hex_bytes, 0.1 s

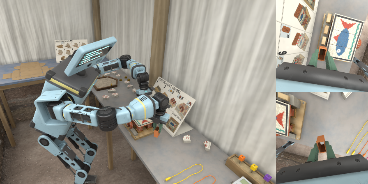R 144 733 868, 0 100 0, 88 0 -48, 23. L 83 754 1178, 12 97 -21, -87 0 -50, 23. Base. Camera 1738, 2 48 88, 100 -4 0

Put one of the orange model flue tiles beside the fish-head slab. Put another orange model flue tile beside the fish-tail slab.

800800800800800800D827F27FD82B7F28147FDB29800800800
